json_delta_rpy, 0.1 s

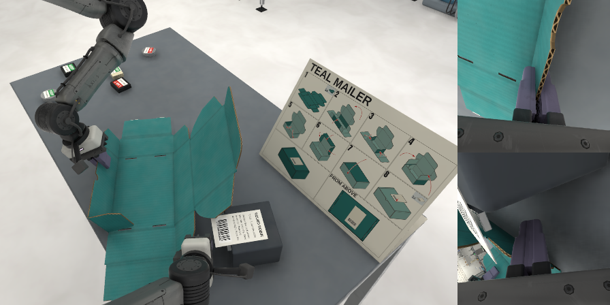R 512 -188 31, 14 76 -63, 2 -64 -77, 0. L 258 72 52, 37 2 -93, -93 -3 -37, 3. Base. Camera 535 -574 751, 6 68 -73, 100 -9 0

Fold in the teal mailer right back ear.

{"right": {"position": {"x": -13.5, "y": -0.3, "z": -0.3}, "rotation": {"roll": -2.2, "pitch": -0.1, "yaw": -0.2}, "grip": 0.01}, "left": {"grip": 0.00}}
